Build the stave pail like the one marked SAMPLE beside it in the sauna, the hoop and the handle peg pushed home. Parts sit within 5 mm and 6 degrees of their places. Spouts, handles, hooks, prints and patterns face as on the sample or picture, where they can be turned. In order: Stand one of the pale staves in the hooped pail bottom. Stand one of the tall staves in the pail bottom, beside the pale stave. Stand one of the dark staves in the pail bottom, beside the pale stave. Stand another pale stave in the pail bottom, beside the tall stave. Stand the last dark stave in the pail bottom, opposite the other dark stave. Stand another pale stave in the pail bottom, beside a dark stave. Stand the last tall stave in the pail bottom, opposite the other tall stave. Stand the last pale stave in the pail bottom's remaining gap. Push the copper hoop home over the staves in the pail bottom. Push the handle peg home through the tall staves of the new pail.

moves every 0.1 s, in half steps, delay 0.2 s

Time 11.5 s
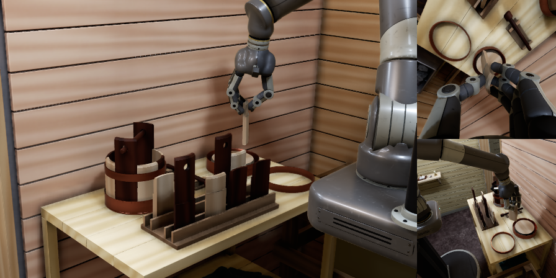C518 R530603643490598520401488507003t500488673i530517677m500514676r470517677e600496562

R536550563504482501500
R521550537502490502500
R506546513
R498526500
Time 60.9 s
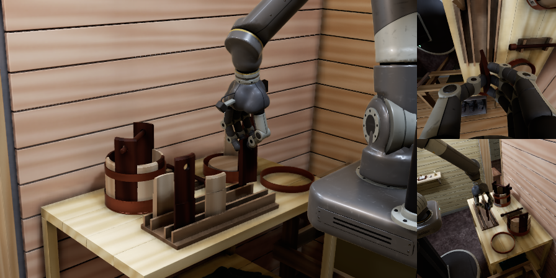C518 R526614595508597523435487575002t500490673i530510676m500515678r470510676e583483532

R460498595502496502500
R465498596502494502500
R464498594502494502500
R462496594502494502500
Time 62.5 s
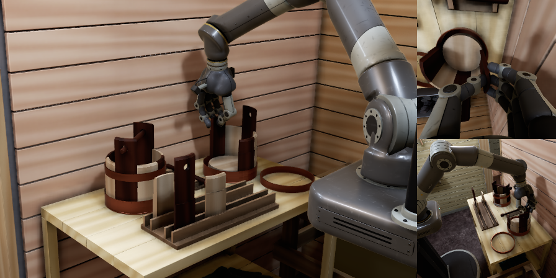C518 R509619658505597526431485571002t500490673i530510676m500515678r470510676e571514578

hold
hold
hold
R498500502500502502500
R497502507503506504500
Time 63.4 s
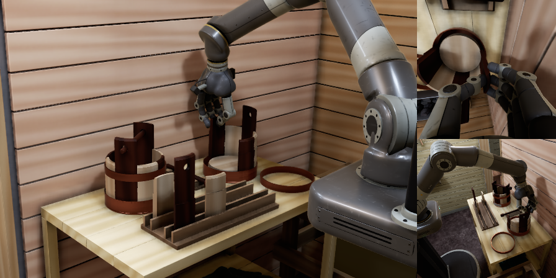C518 R508620660504596527434482573002t500490673i530510676m500515678r470510676e571514578

R499508504
R500510502
R502512500
R502510500500502500500
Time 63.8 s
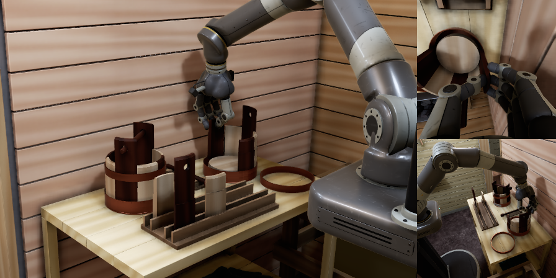C518 R508622661504596527435482574002t500490673i530510676m500515678r470510676e570515579

R502510500
R500510500500502500500
R502510500500504500500
R502510502
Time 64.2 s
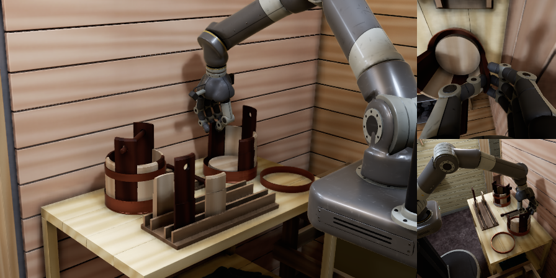C518 R508625661504596527436482574002t500490673i530510676m500515678r470510676e569516580

R502510502500502500500
R500510500500504500500
R500510500
R500510500
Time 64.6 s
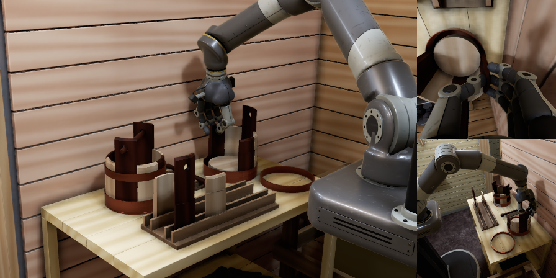C518 R508627661505596527438482576002t500490673i530510676m500515678r470510676e569517581

hold
hold
hold
Rt500514494i500493497m500485494r500493498
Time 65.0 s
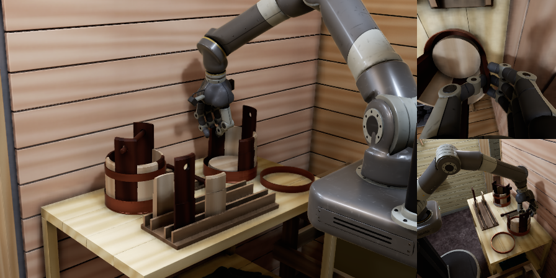C518 R508629661505596527438482577002t500490673i530510676m500515678r470510676e568518581

Rt500505498i500498499m500495498r500498499
Rt500499500i500501500m500501500r500501500
Rt500498500i500502500m500502500r500502500
hold
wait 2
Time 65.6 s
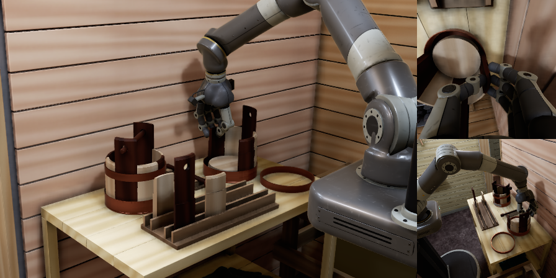C518 R508628661505596527438482577007t500487673i530512676m500517678r470512676e568518581

hold
R502474498t500490501i500509501m500507500r500509501
R501450494500500502500t500485501i500511501m500508500r500511501
R501444471499500504500t500487502i500511501r500511501
R500456445495500505500i500506501r500506501e530460472
R498474423491500508500i500503501r500503501
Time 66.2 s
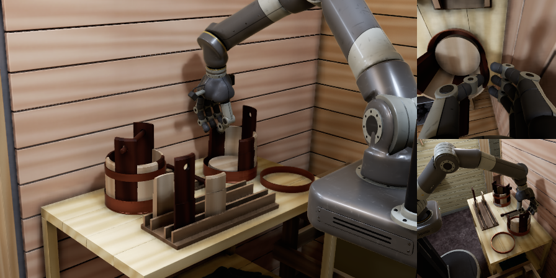C518 R508623661505596527438482576018t500480674i530519677m500522678r470519677e569515579

R500490409489502508500i500502501r500502501
R498498401490502510500
R498498401490500510500
R501498402489500508500
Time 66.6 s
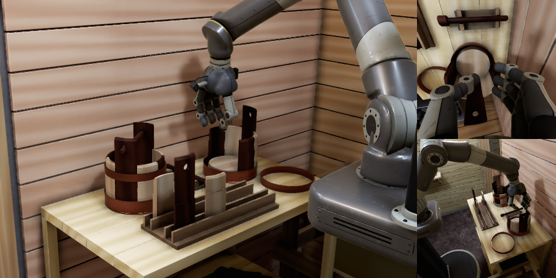C518 R508617647500597523439482577029t500473675i530525678m500525678r470524678e576506571

R501500402490500510500
R498500401488500510500
R498498401488502510500
R499498403490502510500e524476463
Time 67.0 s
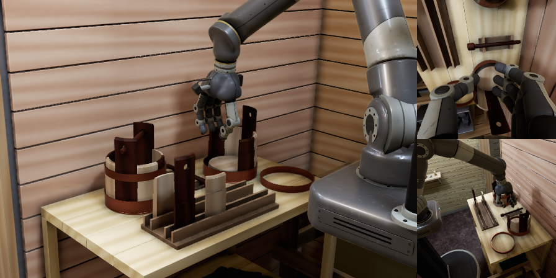C518 R508617622492598516441483579029t500473675i530525678m500525678r470525678e581497562

R501500402489500508500
R501500402487500508500
R499498403488500510500
R499498403488500510500
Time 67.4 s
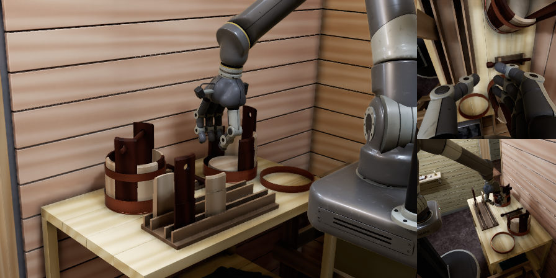C518 R508616600485599508443485581029t500473675i530525678m500525678r470525678e586490552

R499500403488500510500
R498500401488500510500
R497498405490502510500
R499498417491500508500
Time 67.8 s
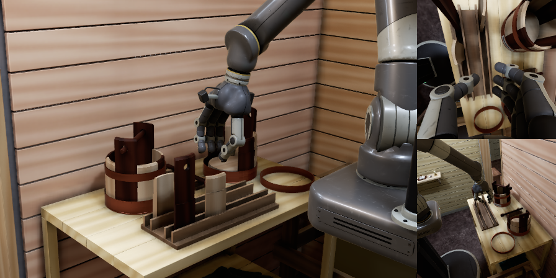C518 R507616578478597501444487582029t500473675i530525678m500525678r470525678e589485541

R498500433491500506500e512494475
R497500464e511498494
Re505500503
hold
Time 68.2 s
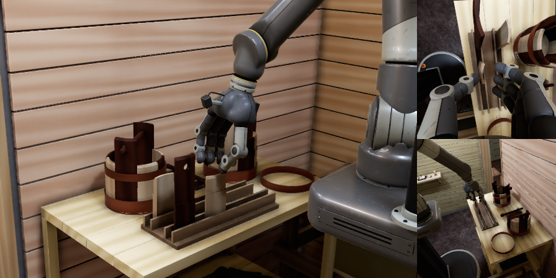C518 R507616559472596495446489583029t500473675i530525678m500525678r470525678e591482531

hold
hold
R502520502498498502500t500503501i500496500m500496500r500496500
R502542502t500503499i500498499m500498499r500498499
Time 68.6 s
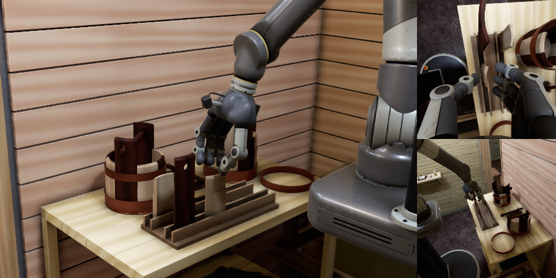C518 R507616558472596494446489583029t500473675i530525678m500525678r470525678e591482531

R500550502t500512496i500493498m500493498r500493498
R500546500t500503499i500498499m500498499r500498499
R500526498t500510497i500495499m500495499r500494499
Rt500497502i500501501m500501501r500501501
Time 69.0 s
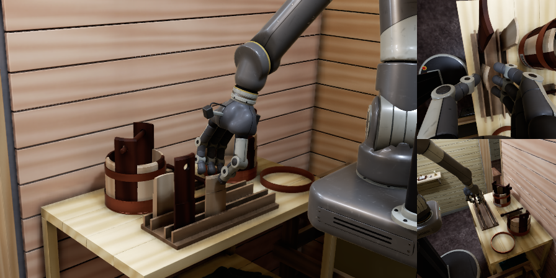C518 R507623558471595492445490583022t500477675i530522677m500522677r470522677e590485540

Rt500503500i500498500m500499500r500499500
R500500500t500498502i500500501m500500501r500500501
Rt500501502i500497501m500497501r500497501
R500500500t500501502i500497501r500497501
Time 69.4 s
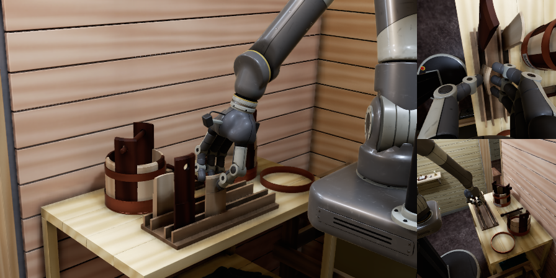C518 R507627558471595493445489583016t500480674i530520677m500520677r470519677e588486543

Rt500503501i500496500m500496500r500496500
Rt500505500i500495500m500495500r500495500
Rt500506500i500495500m500495500r500495500
Rt500500499i500500499m500495500r500500499
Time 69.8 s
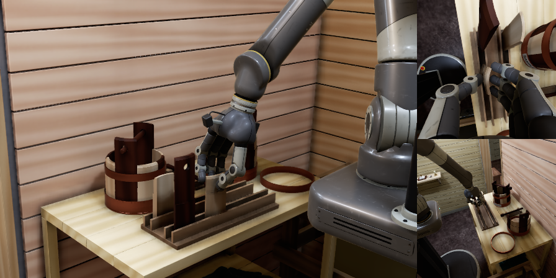C518 R507627558471595493445489583012t500482676i530517678m500517678r470517678e588486543

Rt500500499i500500499m500495500r500500499
Rm500495500
Rt500508497i500496499m500498499r500496499
Rt500519492i500491497m500493496r500491497
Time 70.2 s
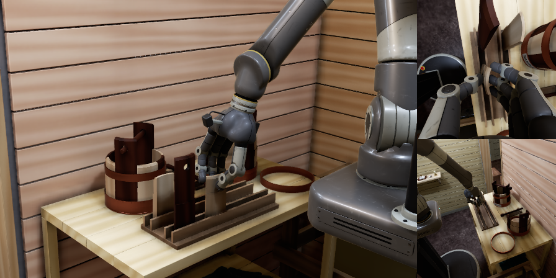C518 R507627558471595493445489583006t500482676i530516678m500512678r470516678e588486543

Rt500528487i500486495m500488494r500486495
Rt500529485i500485494m500485493r500484494
hold
Rt500527486
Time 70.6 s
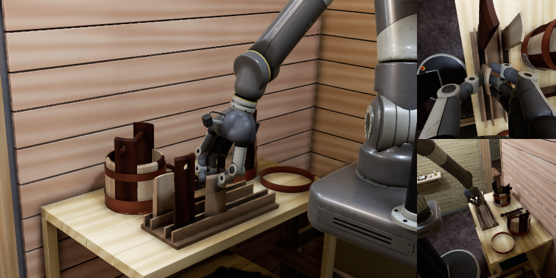C518 R507627558471595493445489583003t500485675i530515678m500511678r470515678e588486543

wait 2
R500472500
R501444504
R505442526500508498500
R506454554500518498500
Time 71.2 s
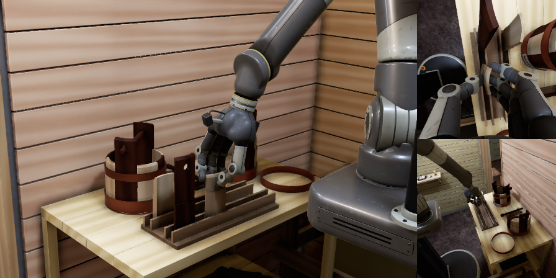C518 R507624558471595493445489583002t500485675i530515678m500511678r470515678e589485540

R506474578498528498500
R511490594499534496500
R512496597502536498500
R510496598502536498500
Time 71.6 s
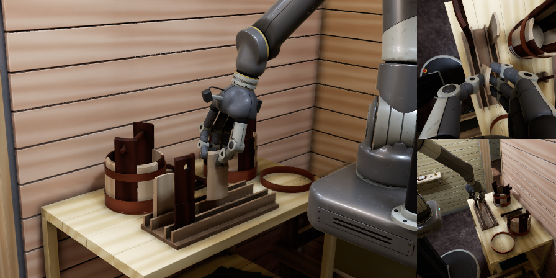C518 R508614569471596497456490589002t500485675i530515678m500511678r470515678e592483534

R510496598502536498500
R510496600502536500500
R512496599502536502500
R512496597502536502500e497516537
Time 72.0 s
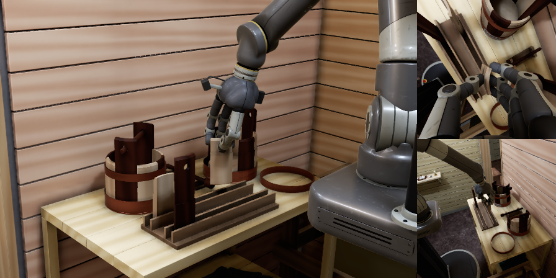C518 R510614591473596504482491598002t500485675i530515678m500511678r470515678e590485541

R510496598504536501500e495518538
R512498597504534501500
R512506587502528502500
R514516575503518504500
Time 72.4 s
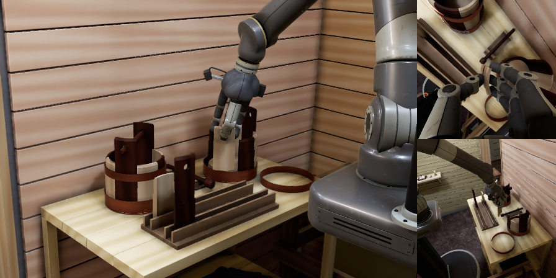C518 R513613613475596512510490599002t500485675i530515678m500511678r470515678e589489550

R513528548502502502500
R514532522502490502500
R507522507
R502506500502496500500
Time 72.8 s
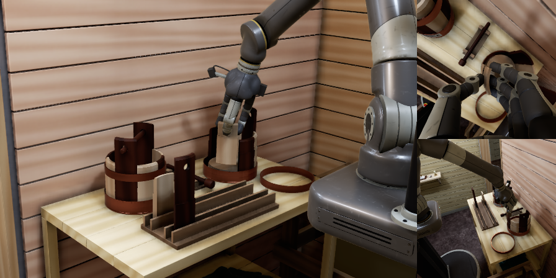C518 R516617629476596516523490597002t500485675i530515678m500511678r470515678e588494559

hold
Rt500526487i500484494m500485493r500484493
hold
hold
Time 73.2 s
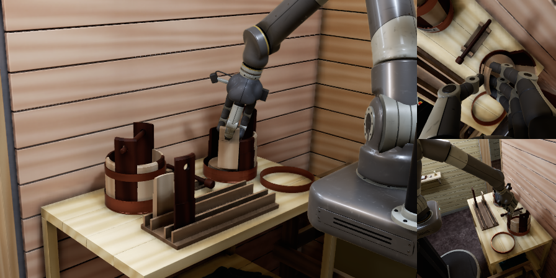C518 R517619630475595516519489598002t500485675i530515678m500511678r470515678e589496561

R500502500
R500506502500502500500
R500510502
R498510500
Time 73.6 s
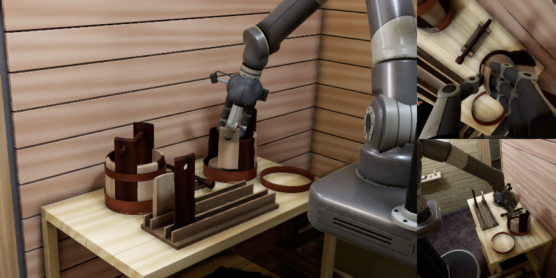C518 R517620630475595516519489598002t500485675i530514678m500511678r470514678e589496561

R499510496
R501508492
R501508494
R502510500500498500500
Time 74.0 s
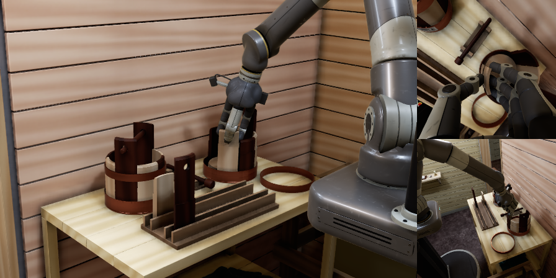C518 R517622630475595516519489597002t500485675i530514678m500511678r470515678e589496562

R502512500
R502512500
R502510500500498500500
R502510500
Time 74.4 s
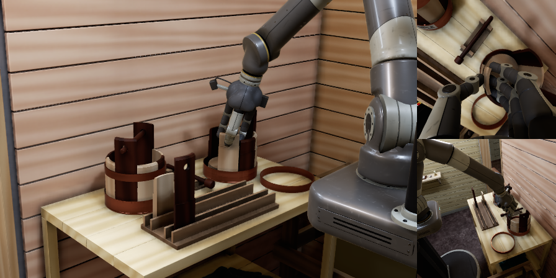C518 R517624630475595516518489598002t500485675i530514678m500511678r470515678e588497563

R502510500500498500500
R502510500500496500500
R502510500
R502510500500498500500
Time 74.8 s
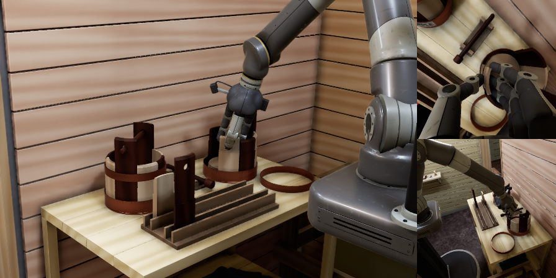C518 R517627630474595515516489598002t500485675i530514678m500511678r470515678e588498564

R502510500
R502508500
hold
R500500500
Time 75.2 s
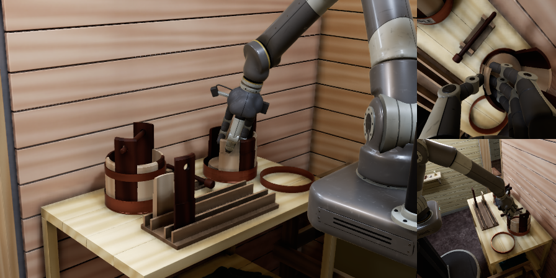C518 R517629630474595515515489598002t500485675i530514678m500511678r470515678e589499566

R500500500
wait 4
Rt500514494i500491496m500491496r500490496
Rt500501500i500499500m500499500r500499500
Rt500499500i500501500m500501500r500501500
Rt500498500i500503500m500503500r500503500
Rt500497500i500504500m500504500r500503500
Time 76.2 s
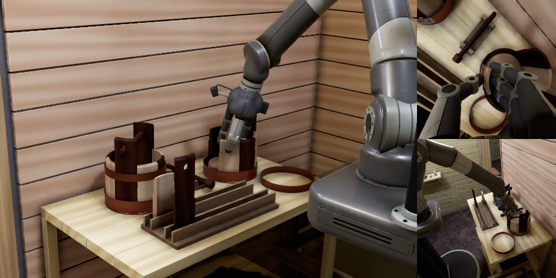C518 R518629630474595515515489598005t500483676i530515678m500512678r470516678e589499566

Rt500495500i500505500m500508500r500505500
Rt500495500
Ri500502500r500502500
hold
hold
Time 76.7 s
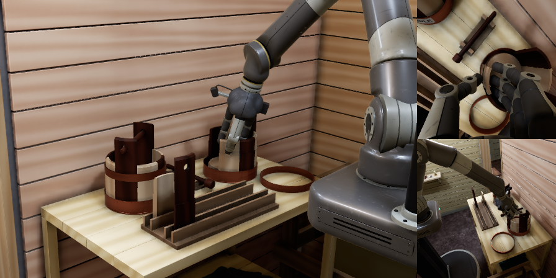C518 R518629630474595515515489598016t500479676i530520678m500519678r470521678e589499566

hold
hold
hold
R500472498t500495500i500505500m500505500r500504500
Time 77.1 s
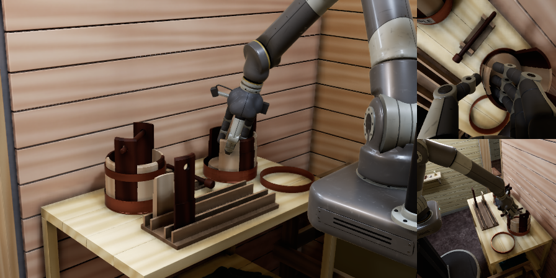C518 R518629630474595515515489598020t500477676i530521678m500521678r470521678e589499566

R499442494500498500500
R494428479500494500500r500504500
R489428459498488500500
R481432440498482500500
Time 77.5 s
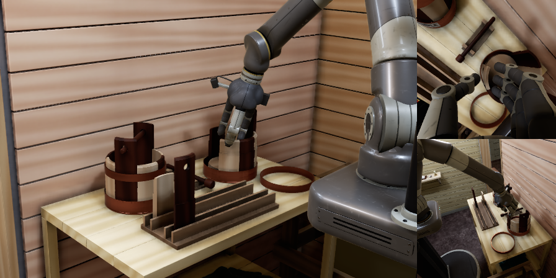C518 R517621629474595515514488598028t500474676i530525678m500524678r470524678e590496562

R476436425496478501500
R472442416496476501500
R470448412496476501500
R469460408494474501500e505480448
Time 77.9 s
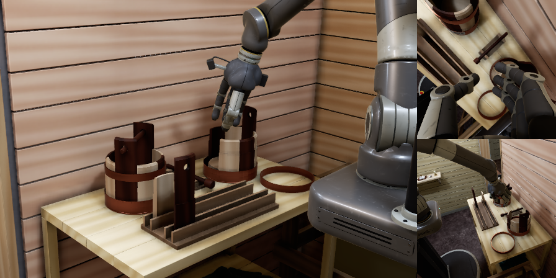C518 R513605614472595510500490599030t500472676i530526678m500525678r470525678e592489550

R468472404494472503500e504484455
R470484402495472505500e498486456
R468492400495470505500
R467498398497470505500
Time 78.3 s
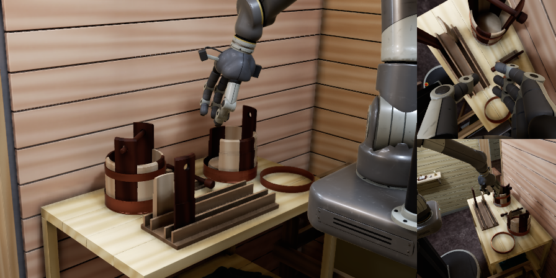C518 R507598596470595503483491598030t500472676i530526678m500525678r470526678e592484537

R468502400497472505500
R468502400497472507500
R468504400495472507500
R468510400495472507500
